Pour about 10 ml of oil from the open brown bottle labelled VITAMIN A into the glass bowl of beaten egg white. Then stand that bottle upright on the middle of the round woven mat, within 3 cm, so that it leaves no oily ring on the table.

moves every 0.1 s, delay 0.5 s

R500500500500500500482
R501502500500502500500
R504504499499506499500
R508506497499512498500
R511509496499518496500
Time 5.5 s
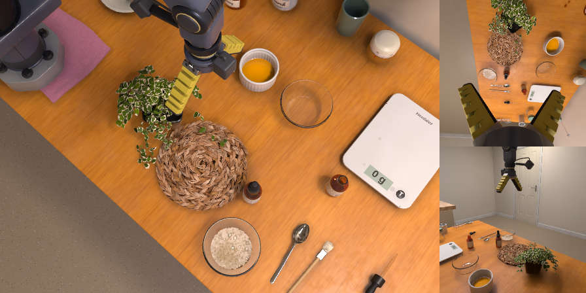C572 R493640323501600500566499576088e450582345

R514512496499522494500
R516513495500525492500
R518514494500527491500
R518515494501528491500
R519516495501528490500
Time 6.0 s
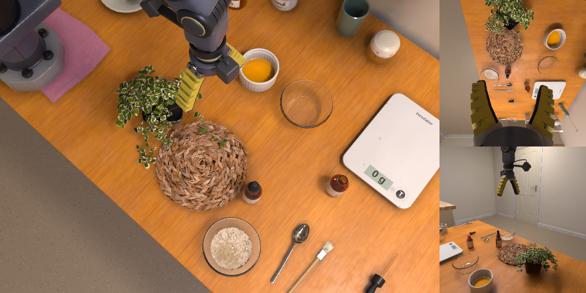C572 R496643322504600498577498563071e452584344

R518517495502528490500
R518518495503527490500
R517519494504527490500
R517520494505526490500
R518520494505526489500
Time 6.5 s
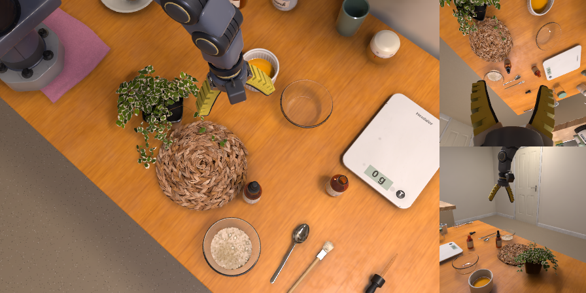C572 R505651319518598494597484518071e455589343

R518521495506526489500
R517520495507526489500
R518521494508525488500
R518523494508525488500
R517524496509525488500
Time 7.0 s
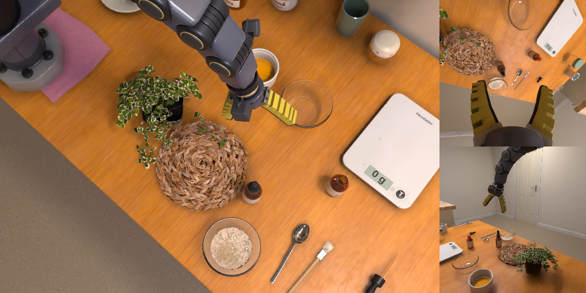C572 R515662316532594489589467468071e459596341

R518523495509524487500
R518524495510524487500
R517526495512523487500
R517527495512522486500
R518527495512522486500
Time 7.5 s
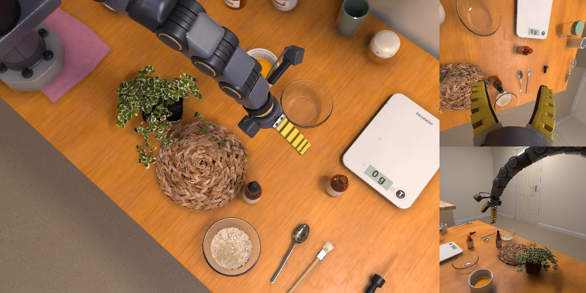C572 R525673313545588485555459427071e464606339

R517528496513522486500
R518527495514521486500
R517526495513519486500
R515524496512517487500
R512520497510513490500
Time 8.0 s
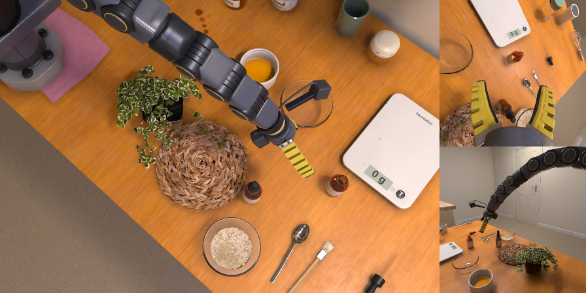C572 R535687310558579480509470405071e469621337

R509515498508509493500
R505508498505505496500
R502503499502502498500
R501500500
hold
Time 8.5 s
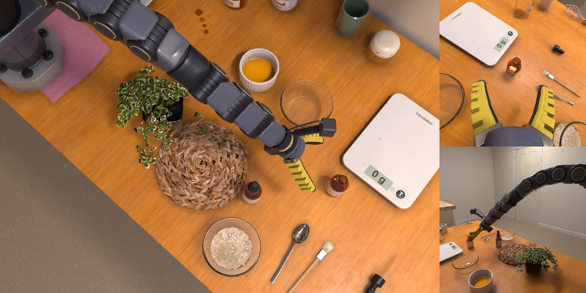C572 R543701307569569476472495404071e473637336

hold
R502500498499500499500
R504503497498500497500
R506508497497501494500
R508512497497501491500
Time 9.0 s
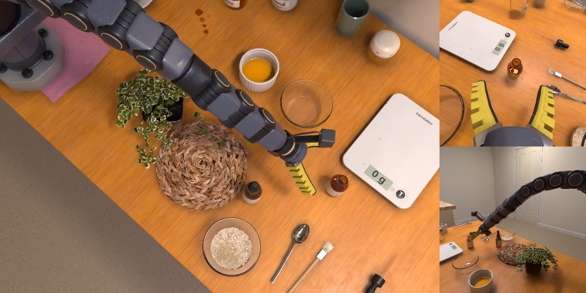C572 R544703307570567476467501405071e474640335

R514515497497501489500
R519521496497502488500
R521521495497501490500
R518519493498501493500
R514516494
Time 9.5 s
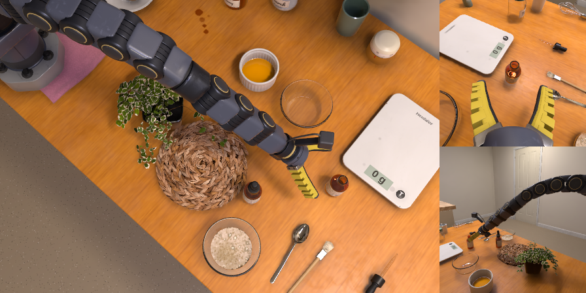C572 R547705305575560473466499406071e472647333

R510514496
R506507498499500499500
hold
R500500499499500500500
R500500499499500500460
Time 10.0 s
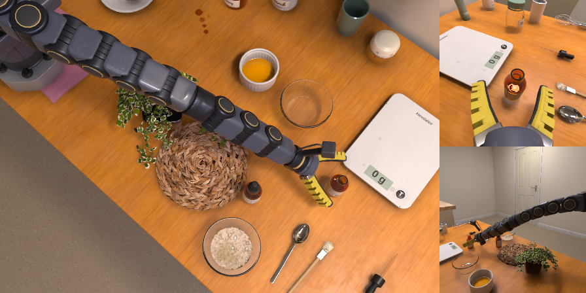C572 R556715302582548469464501407071e475669333

R500500500500500500460
R500500500500500500460
R500500500500500500460
R500500500500500500466
hold
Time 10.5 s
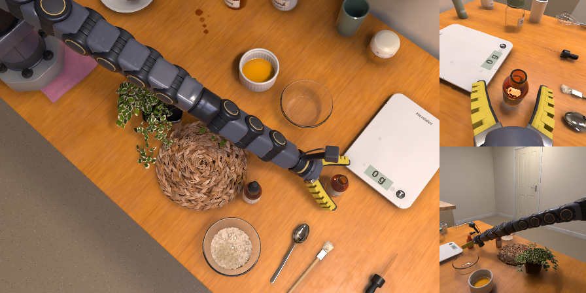C572 R557717302583547468464500407070e476673336

hold
hold
R500493500
R499484499500499500500
R496472497499498501500
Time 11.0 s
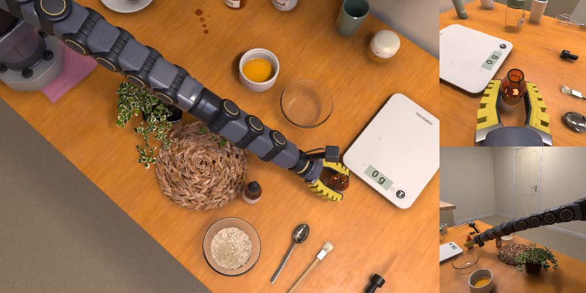C572 R557717302583547468464500407033e476673336

R492464492497496501500
R485460486495493502500
R479462482493490502500
R475467478491487503500
R473474476490486503500
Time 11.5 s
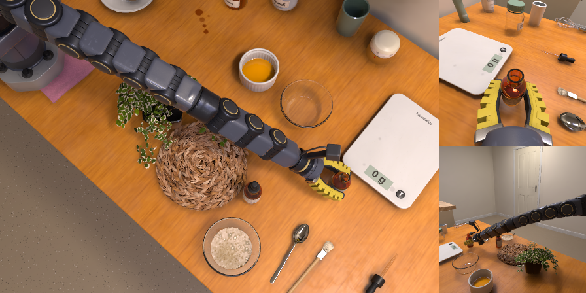C572 R557711301583547469465500406033e475665333

R473480476489485503500
R474485477489485502500
R475490478488485502500
R476492478488485501500
R477495479488486501500
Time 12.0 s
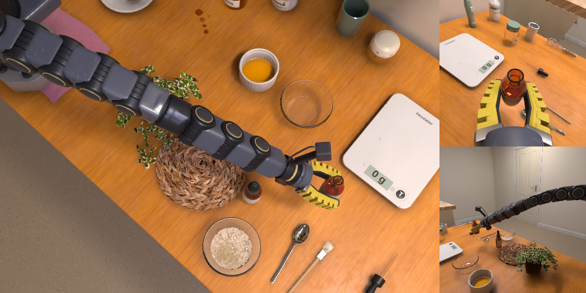C572 R545692292586547478484484403033e461649319

R478497481487486501500
R479500482487486501500e482509483
R480501482487487500500e485506483
R482503484487487500500e487505485
R483504485486487500500e489504486
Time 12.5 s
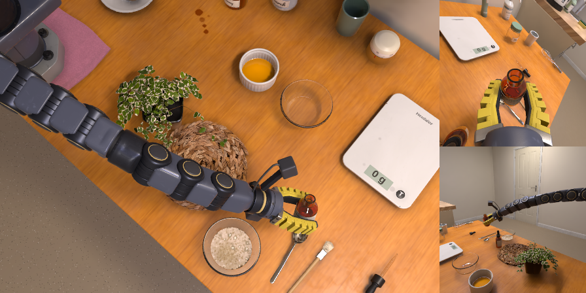C572 R532687280588547491510462408033e445652306

R484505486486488500500e490504488
R485505488486488500500e492504489
R487506488486488500500e493504490
R488506489485488499500e495504490
R489508490485489499500e495505492
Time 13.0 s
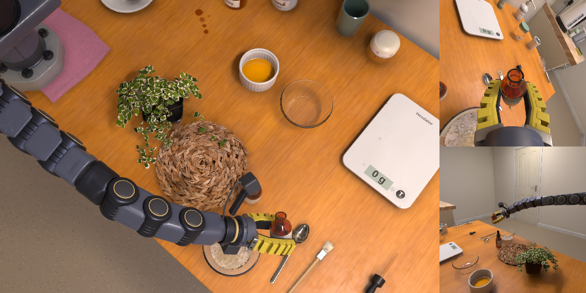C572 R521688271588547500531441425033e437655297

R490508491485489498500e496505493
R492508493485489498500e498506494
R492509493485489499500e498506495
R494510494484490499500e500506496
R495511495484491498500e500506497
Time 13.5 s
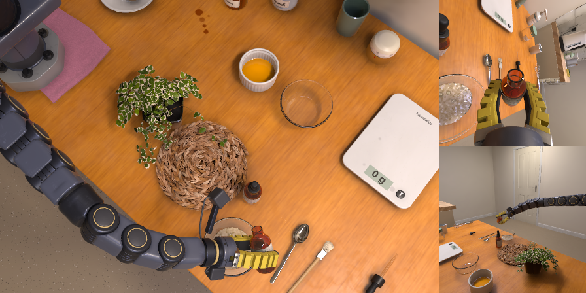C572 R514692265588547507544424453033e433658292

R497511498485491498500e501507498
R498510499487492498500e501507499
R499507499490494499500e501506500
R499505499493496499500e501504500
R499503500e501502500
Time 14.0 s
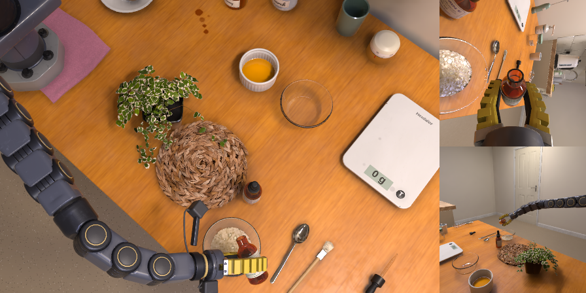C572 R510697261588547510548414486033e432661289

Re501500500
R500500500500500500500
R500500500
hold
hold
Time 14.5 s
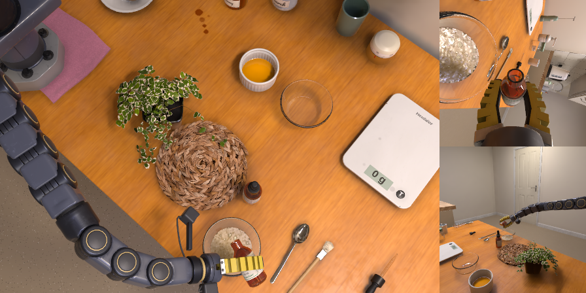C572 R509700261588547511547412505033e433664289

hold
hold
hold
hold
hold
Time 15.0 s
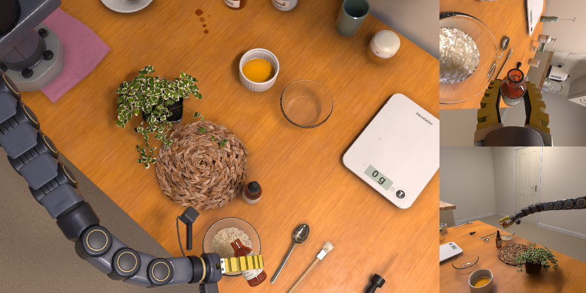C572 R509701261588547511547412505033e433664289

hold
R500500500495497499500e501498500
R500500500490495499500e502497500
R500500500488494499500e502496500
R500500500487493498500e501496500
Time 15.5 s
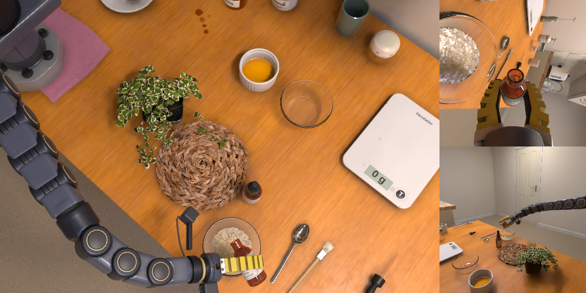C572 R509701261588547511547412505033e433664289

R500500500487493498500e502496500
R500500500488493499500e502496500
R500499500490494499500e502497500
R500498500493496499500e501497500
R500499499495498499500e501497500
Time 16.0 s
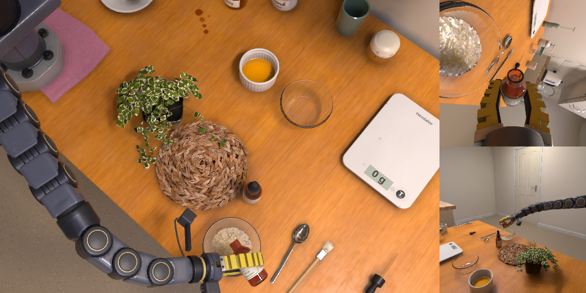C572 R509701261588547511543413524033e433662289

R500500499496498499500e501497500
R500500500
hold
hold
hold
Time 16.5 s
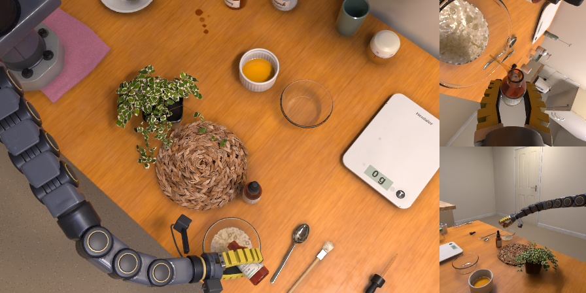C572 R509701261588547511539418542033e434661289

hold
hold
hold
hold
hold
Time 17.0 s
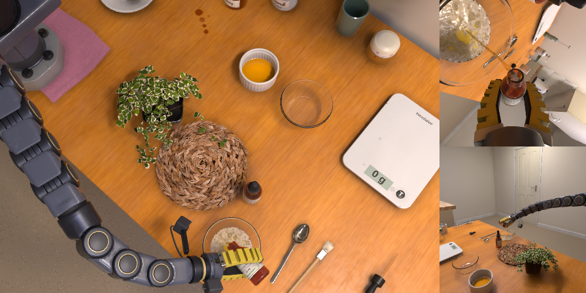C572 R509701261588547511538418544033e435661289

hold
hold
hold
hold
hold
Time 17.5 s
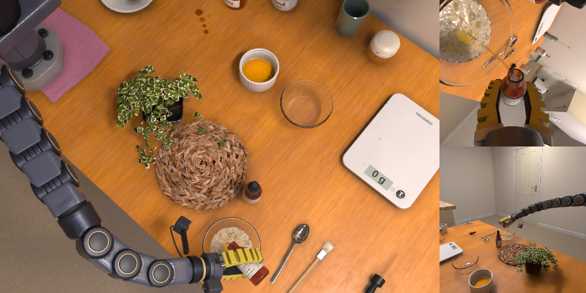C572 R509701261588547511538418544033e435661289

hold
hold
hold
hold
hold
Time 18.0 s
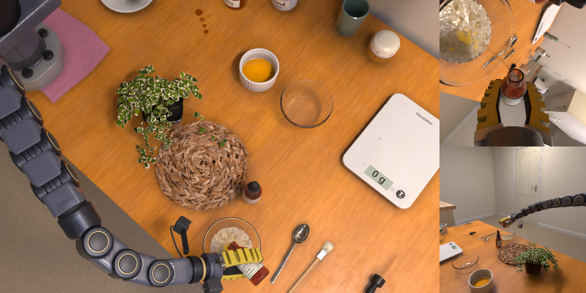C572 R509701261588547511538418544033e435661289

hold
hold
hold
hold
R500500500505503501500
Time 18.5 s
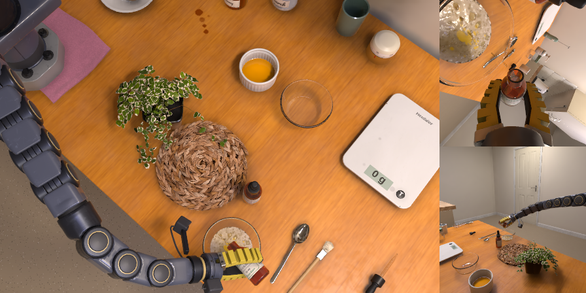C572 R509701261588547511538418544033e435661289

R500500500511506502500
R500500500513507502500
R500501500512507502500
R500500500508504501500
hold
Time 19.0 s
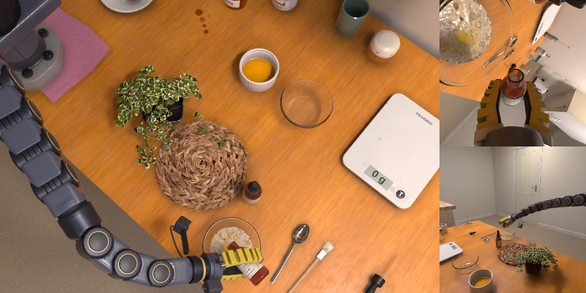C572 R509701261588547511539417541033e435660289

hold
hold
hold
hold
hold
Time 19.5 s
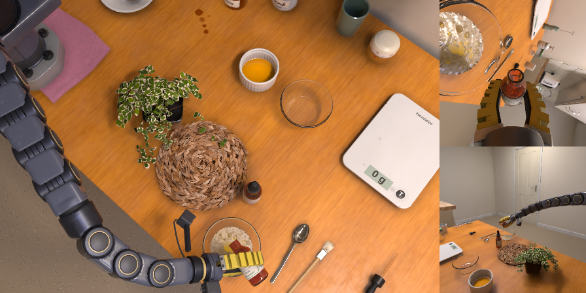C572 R509700261588547511544413523033e436659289

hold
hold
R500499500503502501500
R499497501508504501500
R499494502513507502500
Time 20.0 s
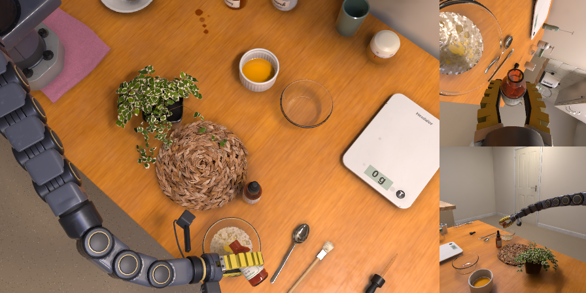C572 R509700261588547511544413523033e436659289

R499491503518508503500
R498488506522509503500
R496488508525510504500
R495489514526508505500
R493489517527506506500
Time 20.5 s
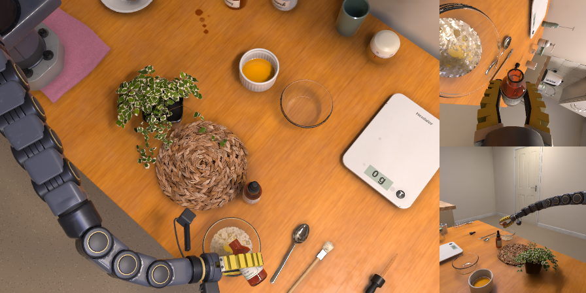C572 R509700261587547511546412510033e436657290

R490490522527504507500
R488491526527503508500
R486493531526500510500
R484495536526497511500
R481499542525494513500
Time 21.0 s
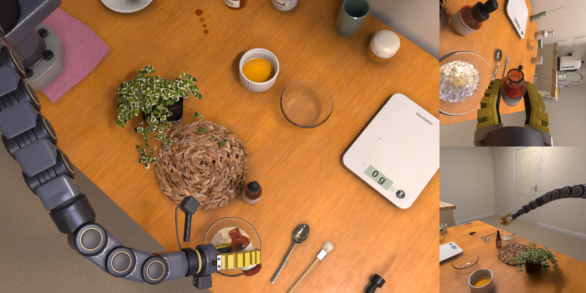C572 R507693267586547520551422463033e436648290

R479502546523492514500
R478507548519490514500
R478514548516488514500
R480521546513487512500
R482529541510487511500
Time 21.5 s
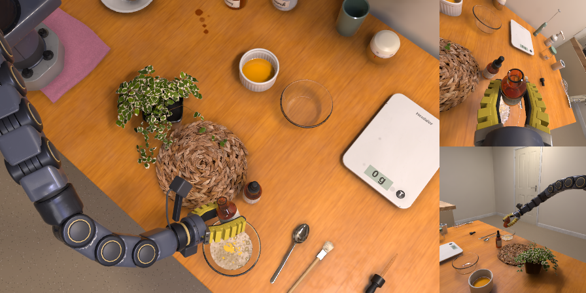C572 R499690285576547544563459434033e434638292

R486533530506490508500
R491534519503494504500
R495528509501497502500
R498519503
R500513501
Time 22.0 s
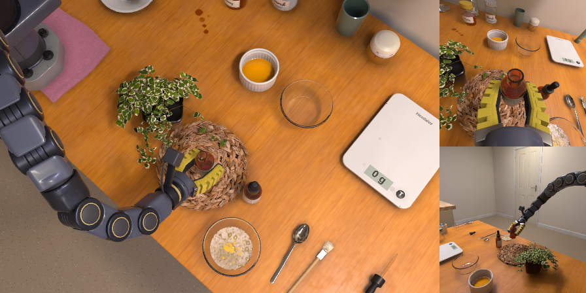C572 R488699310553547571581495442033e437640295

R500510500
R500505500
hold
hold
hold
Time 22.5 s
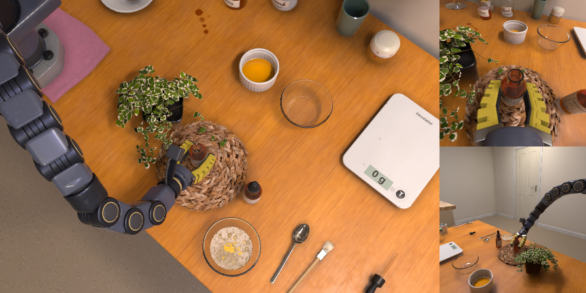C572 R486713315547547575585500447033e439651296

hold
R500501500
R500502500500500500539
R500502500
hold
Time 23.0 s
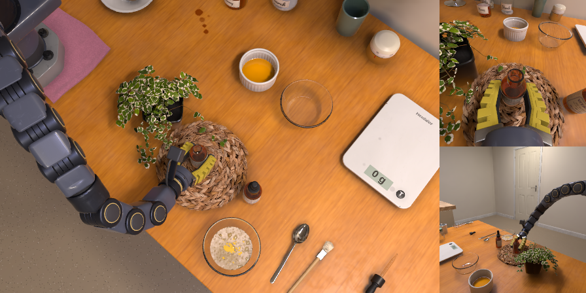C572 R486714315547547575585500447033e439652296

hold
hold
hold
R500499499
R498496497
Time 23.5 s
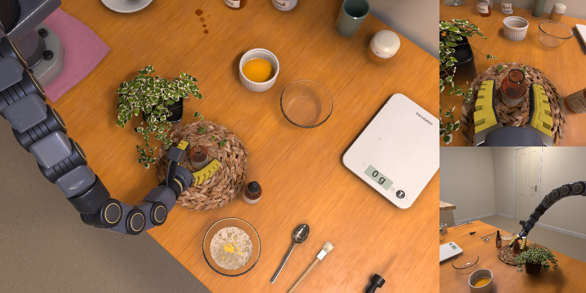C572 R486715315547547575585500447070e439653296

R496492494
R494486490
R493479487
R491473485
R490469483
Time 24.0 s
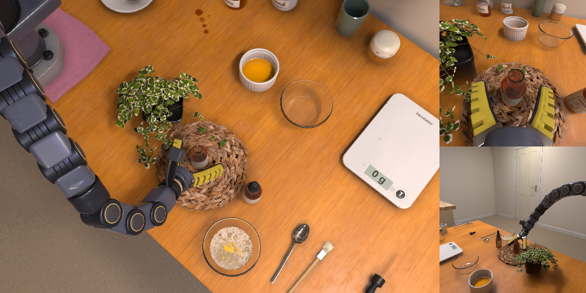C572 R486714314547547575585500447071e439652295

R490467483
R491466484501499500517
R492469486
R493473489
R495480492
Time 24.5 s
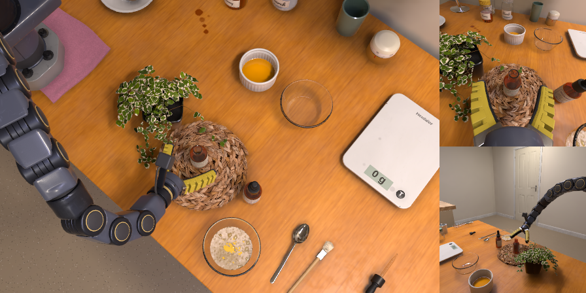C572 R481702307547547574585500447071e434643292

R497487495
R499493498
hold
R500500500
hold
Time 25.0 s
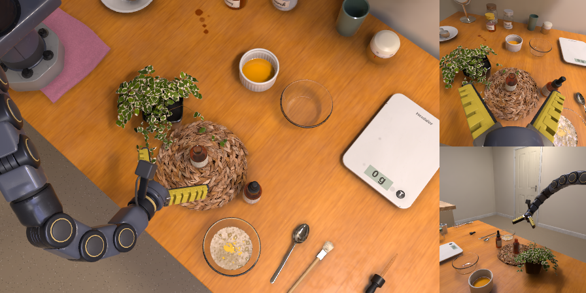C572 R477686301546547575585500447088e429633290

hold
hold
hold
hold
hold
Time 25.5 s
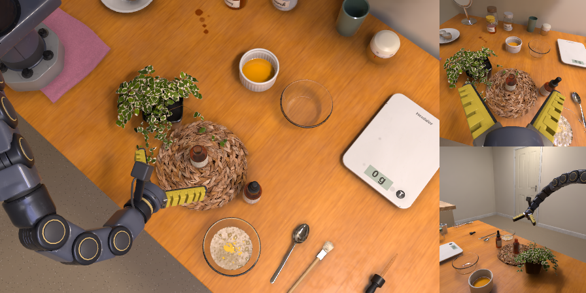C572 R477685300546547575585500447088e429632290

hold
hold
hold
hold
hold
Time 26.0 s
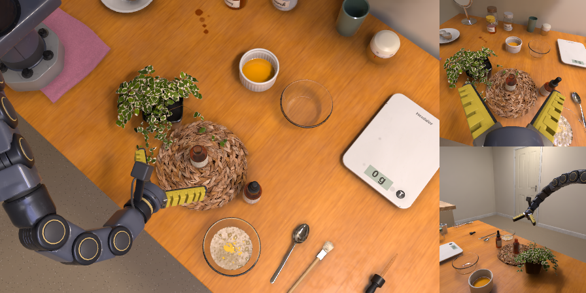C572 R477685300546547575585500448088e429632290

hold
hold
hold
hold
hold
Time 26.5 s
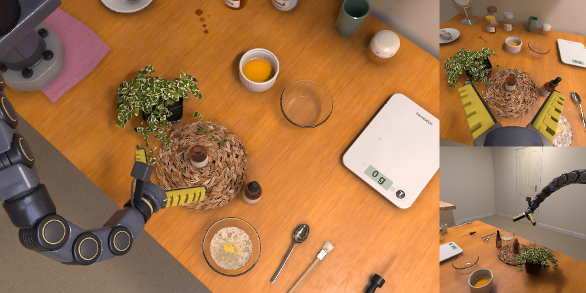C572 R477685300546547575585500448088e429632290

hold
hold
hold
hold
hold
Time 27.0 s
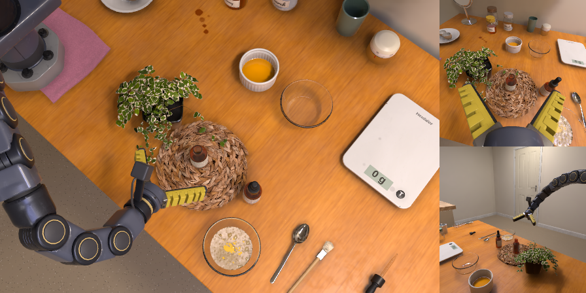C572 R477685300546547575585500448088e429632290

done
